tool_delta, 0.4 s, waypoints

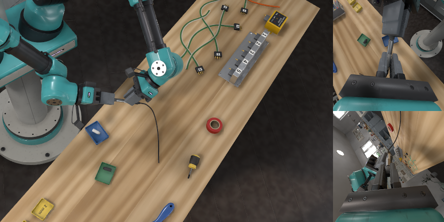R -17 1269 699, 95 30 10, -31 87 39, 11. L 52 1278 709, -64 68 -36, -19 31 93, 11. Camera 1451, 12 88 46, 99 -14 0

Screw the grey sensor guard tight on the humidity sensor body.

R500500500498501597496 L500500499500500500489
